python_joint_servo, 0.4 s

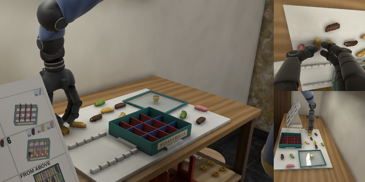R joints 108 -10 -136 76 -54 28 -91, 816 139 59, -1 -14 -99, -5 -99 14, 6, tips 0 -15 176, 15 13 177, -15 13 177. Torso joints 661. Base. Camera -30 718 533, 63 -69 -34, -72 -69 5
arm.servo_j([1.880, -0.179, -2.374, 1.330, -0.941, 0.483, -1.585])
arm.gripper.move(0.006)
arm.move_thumb(0.000, -0.015, 0.176)
arm.move_index(0.015, 0.013, 0.177)
arm.move_middle(-0.015, 0.013, 0.177)
torso.move(0.661)
base.move(0.000, 0.000, 0.000)

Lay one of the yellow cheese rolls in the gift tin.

arm.servo_j([1.847, -0.168, -2.347, 1.320, -0.973, 0.440, -1.612])
arm.gripper.move(0.003)
arm.move_thumb(0.000, -0.015, 0.177)
arm.move_index(0.015, 0.013, 0.178)
arm.move_middle(-0.015, 0.013, 0.178)
